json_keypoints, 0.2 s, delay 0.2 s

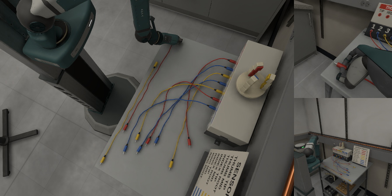R 449 304 -5, -1 48 -88, 100 3 0, 0, tips 18 36 105, 19 58 106, 6 44 67. Base. Camera 642 -305 945, -22 25 -94, 94 33 -13
{"arm": {"points": [450.4, 246.1, 100.4, 439.3, 303.6, -4.8, 459.3, 304.2, -4.7], "thumb": [18.1, 36.3, 104.6], "index": [18.6, 57.6, 106.4], "middle": [6.2, 43.6, 66.6]}, "base": [0.0, 0.0, 0.000]}

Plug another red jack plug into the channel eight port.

{"arm": {"points": [454.9, 235.3, 130.8, 443.7, 295.1, 26.9, 463.7, 294.6, 26.3], "thumb": [20.3, 50.4, 97.2], "index": [21.5, 43.1, 98.3], "middle": [6.2, 44.6, 62.7]}}
